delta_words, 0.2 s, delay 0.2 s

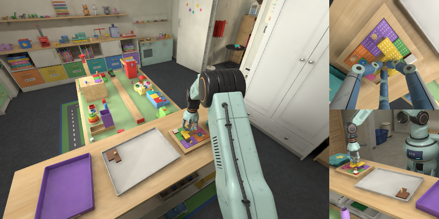R 154 658 623, 0 100 1, -72 -1 69, 9, tips 0 -12 146, 12 7 146, -11 6 146. Base. Camera 750, 0 63 78, 100 0 0

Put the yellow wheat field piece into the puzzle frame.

R right 5 down 1 away 1 ccw 2 close 9t500508496i490494494m510495494 B500500500
